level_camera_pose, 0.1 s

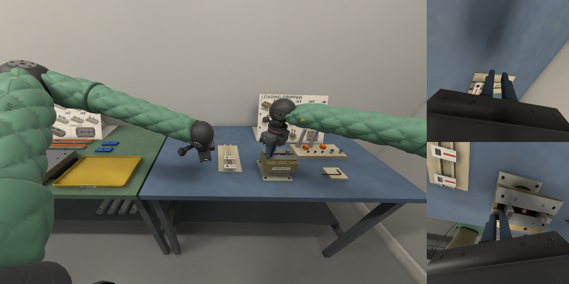R 250 417 485, 1 100 0, 91 0 42, 8. L -41 433 501, 0 87 50, -19 -49 85, 15. Base. Camera 547, 0 58 81, 100 0 0
R562604371501600500591500542008 L490608375500587550481451585015 B500500500

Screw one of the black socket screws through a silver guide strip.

R562604371501600500591500541000
